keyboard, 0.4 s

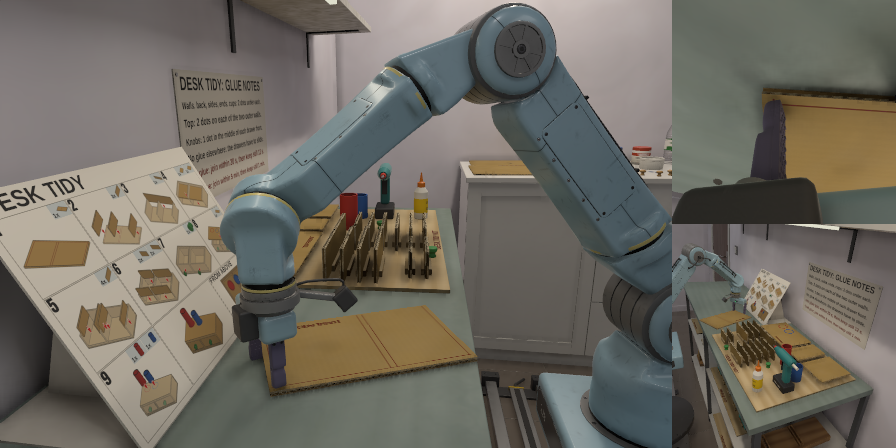R -81 326 509, 3 100 -5, -48 6 87, 72. Base. Camera 1205, -1 26 96, 100 3 0

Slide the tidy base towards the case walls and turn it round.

> a10 w10 e15
